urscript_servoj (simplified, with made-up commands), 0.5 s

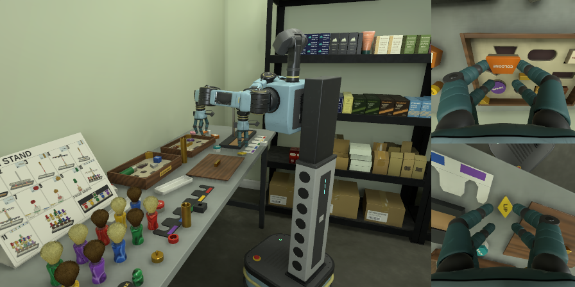R joints 102 -2 -107 106 -83 70 150, 293 85 71, 0 0 -100, -71 71 0, 29, tips 19 -23 131, 19 22 131, -19 22 131, -19 -22 131. L joints 92 19 -101 58 -82 83 150, 594 130 97, -1 -1 -100, -36 93 0, 40, tips 19 28 131, 19 -28 132, -19 -22 131, -19 23 131. Torso joints 699. Base. Camera -701 1247 553, 69 -66 -30, -69 -72 -1
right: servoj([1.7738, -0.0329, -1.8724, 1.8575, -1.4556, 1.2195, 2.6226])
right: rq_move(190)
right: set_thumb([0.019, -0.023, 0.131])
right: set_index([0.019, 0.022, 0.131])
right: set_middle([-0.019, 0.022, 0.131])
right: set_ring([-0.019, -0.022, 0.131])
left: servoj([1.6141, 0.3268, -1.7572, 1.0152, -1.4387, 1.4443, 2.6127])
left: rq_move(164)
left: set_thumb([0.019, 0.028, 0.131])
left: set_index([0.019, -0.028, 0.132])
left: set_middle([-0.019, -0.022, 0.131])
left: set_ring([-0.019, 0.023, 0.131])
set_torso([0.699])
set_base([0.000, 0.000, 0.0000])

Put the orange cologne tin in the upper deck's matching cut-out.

right: servoj([1.7394, -0.0641, -1.9102, 1.8274, -1.4902, 1.1898, 2.6307])
left: servoj([1.5516, 0.3352, -1.7832, 1.0139, -1.4704, 1.3736, 2.6219])
left: rq_move(202)
left: set_thumb([0.019, 0.019, 0.129])
left: set_index([0.019, -0.015, 0.128])
left: set_middle([-0.019, -0.014, 0.128])
left: set_ring([-0.019, 0.015, 0.128])
set_base([0.000, 0.000, 0.0001])
